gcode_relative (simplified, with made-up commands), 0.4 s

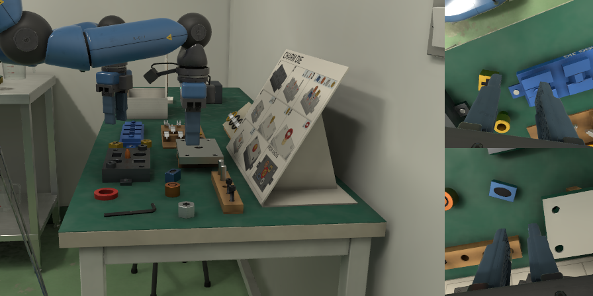R 560 -106 92, 0 0 -100, -1 100 0, 23. L 378 171 78, 1 1 -100, 50 86 1, 41. Base. Camera 489 -1188 361, 12 96 -26, 99 -12 2

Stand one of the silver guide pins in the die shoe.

T1 G91 G1 X53.2 Y-23.8 Z-8.4 A0.2 B0.0 C0.0 S23.3
